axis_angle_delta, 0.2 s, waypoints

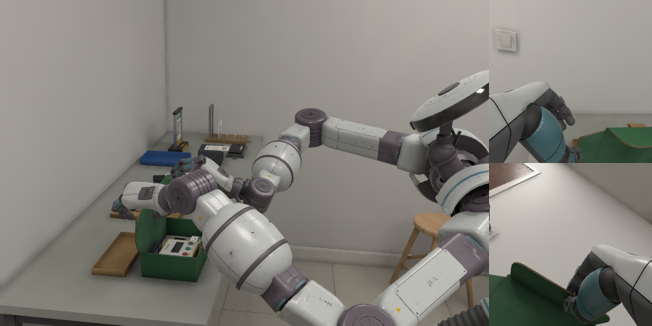R 915 1 243, 94 3 -33, 33 0 95, 0, tips 20 49 152, 27 66 153, 6 67 154. L 936 236 246, 22 -65 -73, -97 -12 -19, 42, tips 22 -27 153, 30 -89 154, 6 -89 154. Base. Camera 554 1343 764, 11 -94 -32, -99 -13 3

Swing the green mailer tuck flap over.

right position: -0.2 -0.1 -1.3; rotation: 0.00 1.00 0.01 7.4; gripper: 0.0; thumb: 0.0 0.0 -0.1; index: -0.1 0.2 0.1; middle: 0.0 0.1 0.1
left position: 0.1 0.0 -0.1; rotation: 0.10 0.99 0.10 0.1; gripper: 4.2; thumb: 0.0 0.0 0.0; index: 0.0 0.0 0.0
base: 0.0 0.0 0.0
